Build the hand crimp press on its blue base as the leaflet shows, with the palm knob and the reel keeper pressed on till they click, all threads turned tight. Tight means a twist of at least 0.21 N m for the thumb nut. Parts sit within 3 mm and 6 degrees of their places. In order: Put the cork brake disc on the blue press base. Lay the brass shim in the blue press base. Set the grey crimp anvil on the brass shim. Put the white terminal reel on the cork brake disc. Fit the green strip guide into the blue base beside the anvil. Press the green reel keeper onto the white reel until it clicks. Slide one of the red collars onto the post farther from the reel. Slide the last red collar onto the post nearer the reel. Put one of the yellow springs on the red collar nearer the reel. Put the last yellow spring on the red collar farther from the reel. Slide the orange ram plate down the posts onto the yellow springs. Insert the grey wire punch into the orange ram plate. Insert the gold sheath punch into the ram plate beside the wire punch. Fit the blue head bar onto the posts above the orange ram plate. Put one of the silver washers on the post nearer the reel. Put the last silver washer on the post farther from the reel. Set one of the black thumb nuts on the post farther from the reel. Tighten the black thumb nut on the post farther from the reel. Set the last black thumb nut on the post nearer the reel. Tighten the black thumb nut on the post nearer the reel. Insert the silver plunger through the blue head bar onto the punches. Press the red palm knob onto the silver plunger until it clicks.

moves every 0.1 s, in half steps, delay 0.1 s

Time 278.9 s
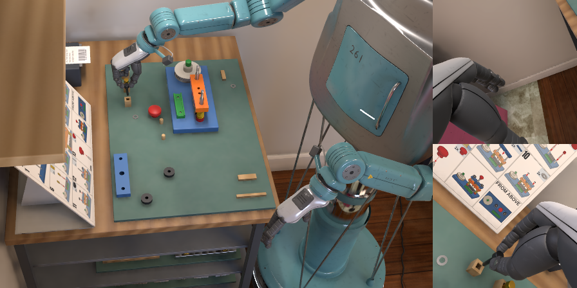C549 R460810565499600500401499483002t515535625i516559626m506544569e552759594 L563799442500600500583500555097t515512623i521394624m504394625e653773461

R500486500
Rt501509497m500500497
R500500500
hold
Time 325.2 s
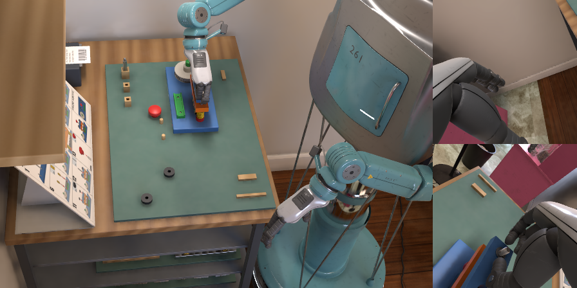C549 R512803549500600500517500401014t517528607i517569608m507544573e558745618 L563799442500600500583500555097t515512623i521394624m504394625e653773461

R495456493i500498500
R484470466i500497500
R473500436497500500500
R468522426m500500501
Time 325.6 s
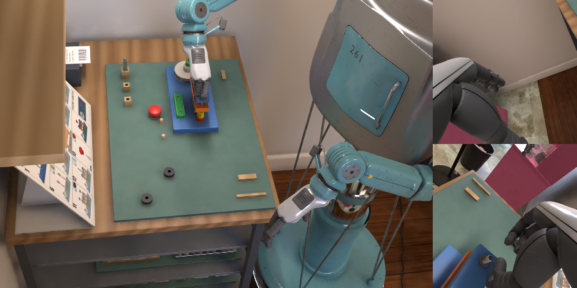C549 R510797545500600500517500401013t517527607i517567608m507544574e555744618 L563799442500600500583500555097t515512623i521394624m504394625e653773461

R470528433
R477526449
R486518467
R493510484
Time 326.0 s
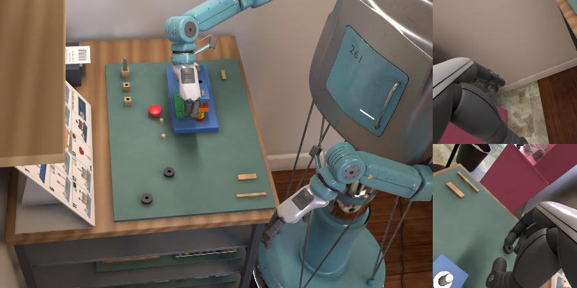C549 R505802532500600499517499401012t517528607i517566608m507544574e549751605 L563799442500600500583500555097t515512623i521394624m504394625e653773461

hold
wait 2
Rt500499501i500501502
Rt501494508i499509510m499501509
Rt500481516i500522516m498512533
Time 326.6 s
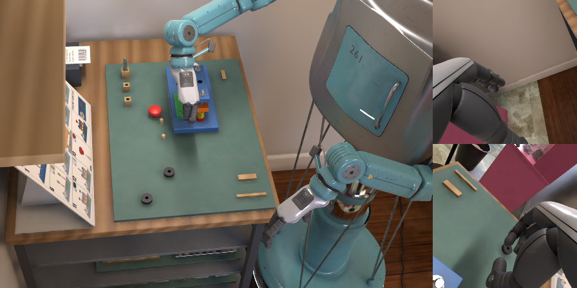C549 R504803530500600499517499401013t517528607i517566608m507544574e548752603 L563799442500600500583500555097t515512623i521394624m504394625e653773461

Rt500469516i502534514m499539548
Rt498468509i504530506m501559540
Rt499478502i506514501m500545520
Rt498490499i506505499m502527503
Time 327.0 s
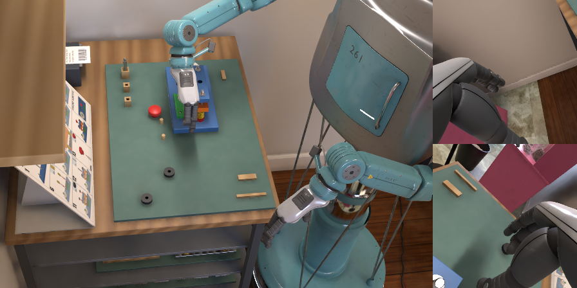C549 R504803531500600499517499401074t517499624i518600626m505575622e548752603 L563799442500600500583500555097t515512623i521394624m504394625e653773461

Rt499495499m501512500
Ri502503499
Rt499502500i500499500m500500499
R497492495t500510502i500493501m500491500
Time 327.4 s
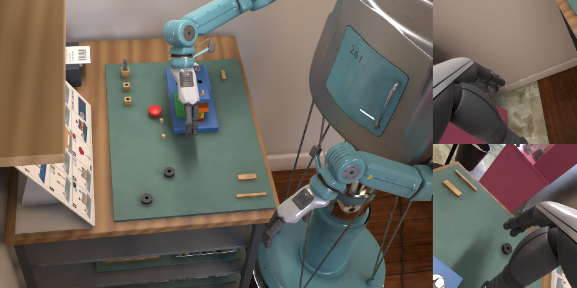C549 R504803531500600499517499401096t515488623i524605625m506605626e548752603 L563799442500600500583500555097t515512623i521394624m504394625e653773461

R495478488t500512501i500488500m500489499
R486492467498500499500t500514500i500492499m500488500
R475528442t500511500m500488500
R467554425497500500500t500511500i500494499m500488500
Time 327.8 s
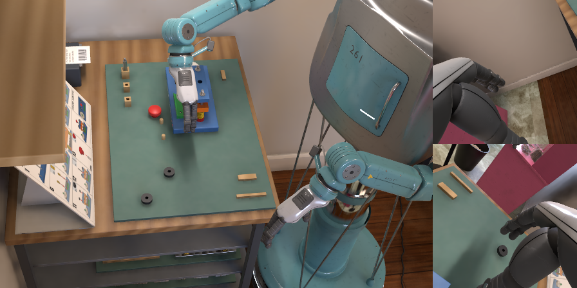C549 R503801527500600498517499401078t516500625i524592626m506594625e546752601 L563799442500600500583500555097t515512623i521394624m504394625e653773461

R465560418497500500500t500512500i500489500m500488500
R466560422t500506500i500487500m500495500
R468556429t500504500i500494500m500495500
R476550445499500502500t500503500i500495500m500497500
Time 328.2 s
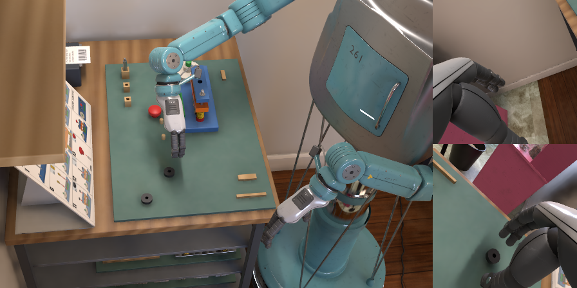C549 R495814509501600497517497401053t515513624i524581625m506581625e540756577 L563799442500600500583500555097t515512623i521394624m504394625e653773461

R486546470
R496532489t500501500i500498500m500499500
R500514497t500505500i500496500m500497500
Rt500501500i500499500m500499500
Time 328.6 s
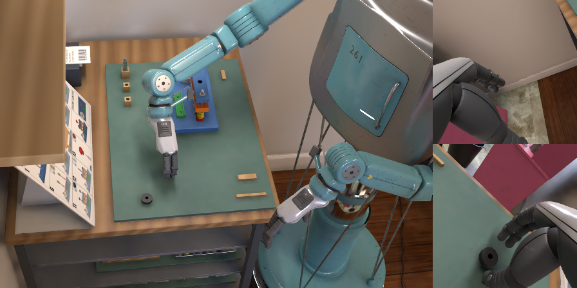C549 R493822503501600496517496402048t516515624i524578625m506578625e539756569 L563799442500600500583500555097t515512623i521394624m504394625e653773461

Rt500505500i500497500m500497500
Rt500499500i500501500m500501500
R500502500t500503500i500497500m500497500
R503512497t500504500i500495500m500495500
R506522492i500495500m500495500
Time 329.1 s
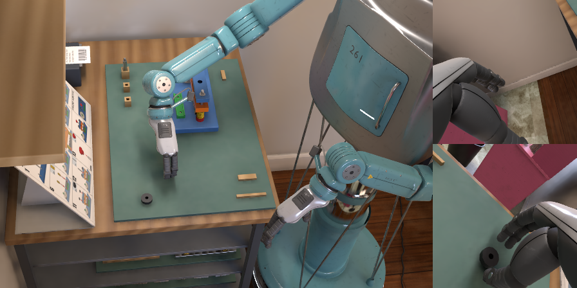C549 R493823503500600497517497401042t516519625i524575625m506575625e539756569 L563799442500600500583500555097t515512623i521394624m504394625e653773461

R505526494t500505500i500495500m500495500
R503524497t499504500i500495500m500495500
R500514500t499504500i500495500m500495500
Rt500505500i500495500m500495500
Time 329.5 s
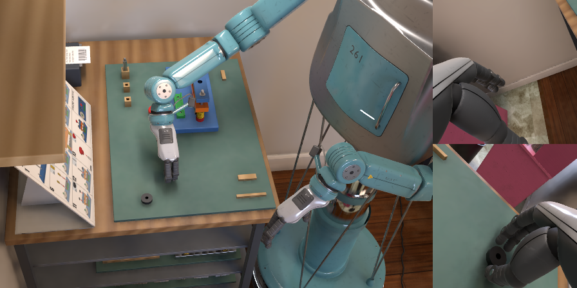C549 R493828502501600497517497402031t516523625i524569625m506570625e539757567 L563799442500600500583500555097t515512623i521394624m504394625e653773461

Rt500505500i500495500m500495500
Rt500506500i500495500m500495500
Rt500502499i500499500m500499500
Rt500509498i500498499m500498499
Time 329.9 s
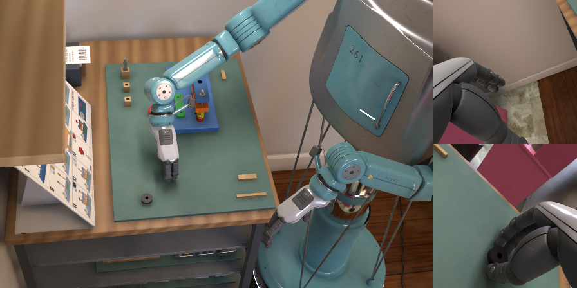C549 R493828502500600497517497401024t515525625i524564626m506564626e539757566 L563799442500600500583500555097t515512623i521394624m504394625e653773461

Rt501515496i499495498m500495497
Rt501518495i499493498m500493497
Rt501516495i499493498
Rt501516495i499492498m500492497
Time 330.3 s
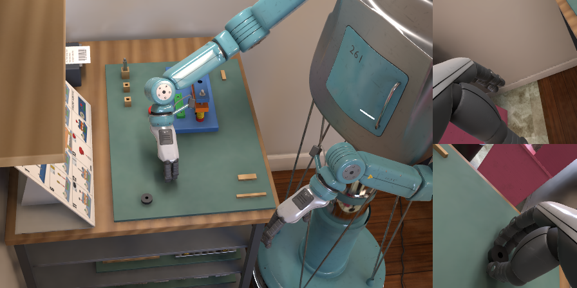C549 R493828503500600497517497401022t516528624i524564625m506565625e539757566 L563799442500600500583500555097t515512623i521394624m504394625e653773461

hold
R500500497t501516496
Rm499492497
hold
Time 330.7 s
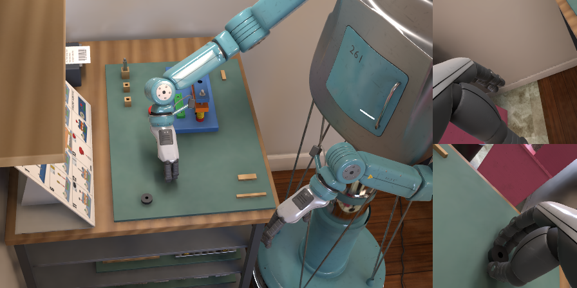C549 R493828502500600497517497401022t516528624i524564625m507565625e539757566 L563799442500600500583500555097t515512623i521394624m504394625e653773461

hold
R500480500
R502458504
R509448523500496500500
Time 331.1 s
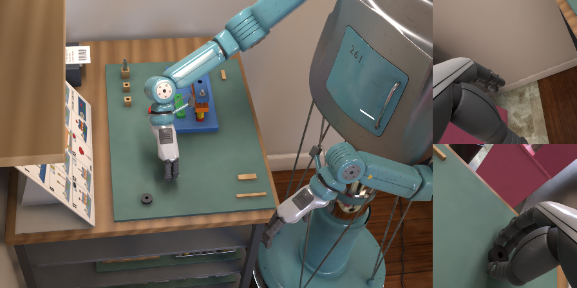C549 R493825502500600496517496402021t516528624i524564625m506565625e539757567 L563799442500600500583500555097t515512623i521394624m504394625e653773461

R518446541500492500500
R525446560498486499500
R530446575498484499500
R534446581498482499500
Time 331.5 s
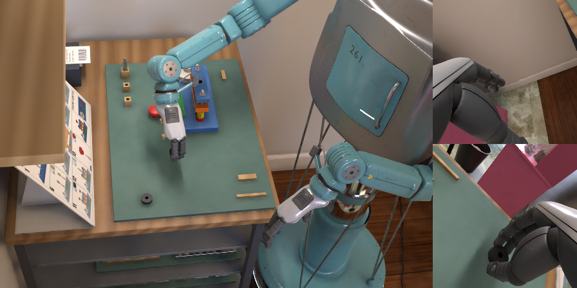C549 R497814512500600496524496403021t516528624i524564625m506565625e541756580 L563799442500600500583500555097t515512623i521394624m504394625e653773461

R534444581501482498500
R532444582501482498500
R532446582500482497500
R534446581498482499500e520466572
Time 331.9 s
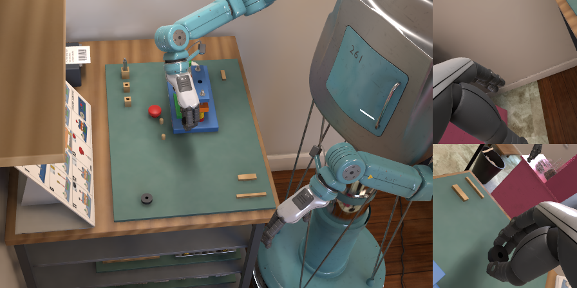C549 R504802529500600497536497407021t516528624i524564625m506565625e544752598 L563799442500600500584500555097t515512623i521394624m504394625e653773461

R534446581498484499500
R530450575501484498500
R525460566501486498500
R516488543501490498500
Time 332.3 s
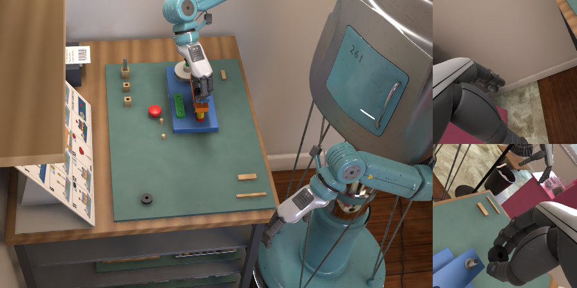C549 R511791545501600496547497412021t516528624i524564625m506565625e548744613 L563799442500600500583500555097t515512623i521394624m504394625e653773461

R508516522
R502520507
hold
hold
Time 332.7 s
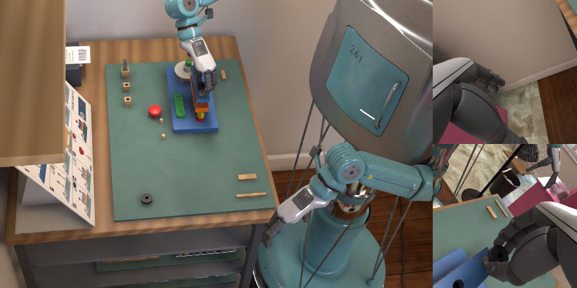C549 R513793549501600497549496413021t516528624i524564625m506565625e550741616 L563799442500600500583500555097t515512623i521394624m504394625e653773461

hold
R499502502
R499504502498500499500
R500508500
R500510500
